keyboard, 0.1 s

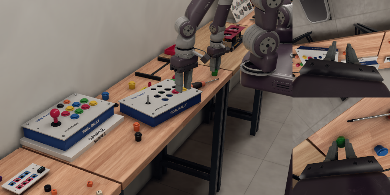R 356 853 2060, 0 100 0, -77 1 -64, 26. L 130 646 1387, 0 100 0, -76 0 -65, 32. Base. Camera 893, 0 44 90, 100 1 0

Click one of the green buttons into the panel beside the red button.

R> a1 r8 s1 q1 x26
